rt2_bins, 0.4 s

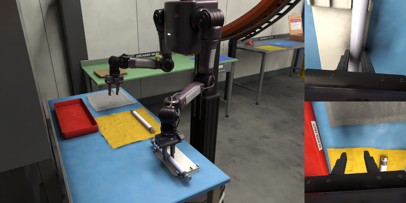R 430 -265 139, 14 -6 -99, -99 -1 -14, 40. L 400 380 34, 0 0 -100, 100 -2 0, 26. Base. Camera 857 1140 677, -42 -82 -39, -89 46 -3

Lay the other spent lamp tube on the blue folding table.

0 128 128 128 128 128 128 163 128 126 147 128 128 128 202 128 128 128
